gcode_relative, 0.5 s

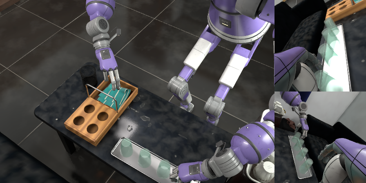R 478 -241 685, 15 21 -97, 55 79 26, 66, tips 15 8 125, 24 89 126, 6 89 125, -10 40 65. L 572 184 513, 0 0 -100, -57 82 0, 57, tips 15 -11 125, 24 -83 125, 6 -83 125, -10 -41 66. Base. Camera 958 252 1485, -49 -38 -79, -61 79 0

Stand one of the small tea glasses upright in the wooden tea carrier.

T1 G91 G1 X0.0 Y0.0 Z0.0 A0.0 B0.0 C0.0 S68.0
T1 M100 (thumb) 0.0 -1.8 -0.4
T1 M100 (index) -0.2 0.0 -1.0
T1 M100 (middle) 0.0 0.2 0.3
T2 G91 G1 X0.0 Y-0.5 Z-0.4 A0.0 B0.0 C0.0 S45.6
T2 M100 (thumb) 0.0 -7.6 0.5
T2 M100 (index) 0.0 8.3 0.3
T2 M100 (middle) 0.0 7.7 0.0
